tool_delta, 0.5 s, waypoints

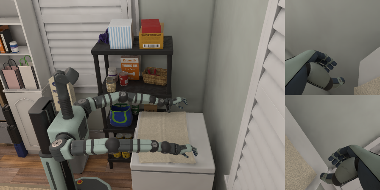R 256 1054 1048, 45 88 11, 86 -47 20, 34, tips 12 16 104, 18 63 106, 3 63 105, -10 63 102. L 295 1053 1579, 66 72 19, -69 69 -21, 33, tips 12 -17 105, 18 -63 105, 4 -63 105, -11 -63 102. Camera 1127, -2 51 86, 100 3 0

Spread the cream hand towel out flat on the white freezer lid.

R502489411501492506502t500499500i500501500m500501500r500501500 L492483414485496502503t500501500i500499500m500499500r500499500
